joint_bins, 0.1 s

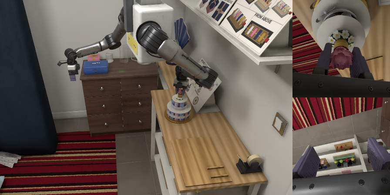R joints 9 47 -19 91 -132 86 28, 431 -446 241, 0 0 -100, -24 -97 0, 94. L joints -53 7 -76 90 -51 -75 134, -266 -61 202, -1 0 -100, -73 68 0, 37. Torso joints 704. Base. Camera 401 1258 1098, -25 -80 -54, -95 30 0

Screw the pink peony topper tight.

128 128 128 128 128 128 128 255 134 129 120 128 133 123 94 78 128 128 128 128
